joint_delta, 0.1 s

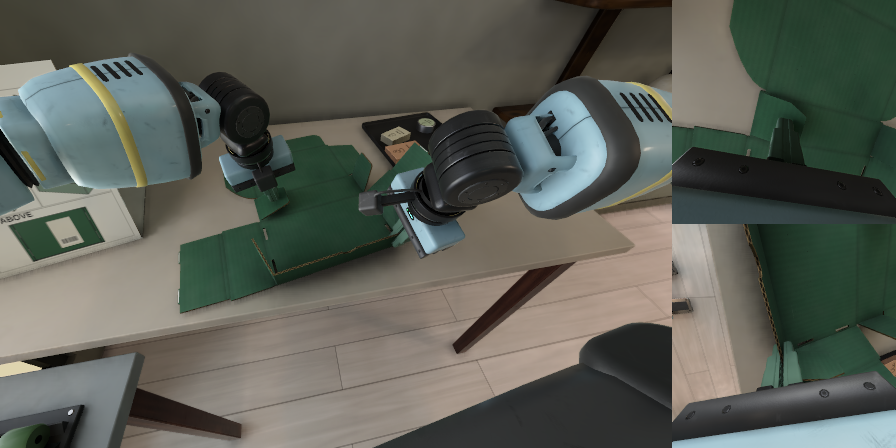R joints 134 55 -96 132 75 -81 -16, 470 -207 47, 32 4 -95, 94 8 32, 2. L joints 137 4 -107 66 97 -67 69, 655 -17 38, 25 -11 -96, 12 -98 14, 0. Torso joints 255. Base. Head -17 48. Camera 235 -24 393, 64 -20 -74, -29 -96 0

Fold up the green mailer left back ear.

R500498498498502498495498 L488494501493491506502501 B500500500 E500499
